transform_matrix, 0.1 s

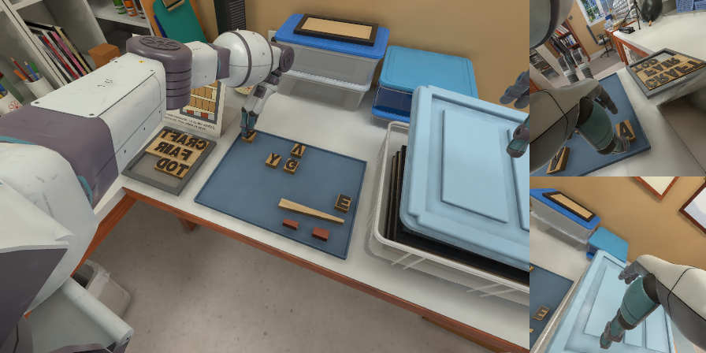R 651 -168 1199, 0 0 -100, 100 0 0, 119, tips 21 -14 152, 30 130 154, 6 130 155. L 737 433 856, -9 16 -98, 99 16 -6, 37, tips 21 -18 153, 22 -98 155, 9 -54 93. Camera 163 37 1465, 52 30 -80, 50 -87 0
right matrix: -0.001 1.000 -0.001 0.651 1.000 0.001 0.002 -0.168 0.002 -0.001 -1.000 1.199; gripper: 0.119; thumb: 0.021 -0.014 0.152; index: 0.030 0.130 0.154; middle: 0.006 0.130 0.155
left matrix: -0.147 0.985 -0.086 0.737 0.974 0.159 0.159 0.433 0.171 -0.061 -0.983 0.856; gripper: 0.037; thumb: 0.021 -0.018 0.153; index: 0.022 -0.098 0.155; middle: 0.009 -0.054 0.093

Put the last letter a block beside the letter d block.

right matrix: -0.001 1.000 -0.002 0.651 1.000 0.001 0.003 -0.168 0.003 -0.002 -1.000 1.199
left matrix: -0.141 0.988 -0.070 0.737 0.974 0.151 0.169 0.434 0.177 -0.044 -0.983 0.840; index: 0.021 -0.098 0.155; middle: 0.009 -0.054 0.092
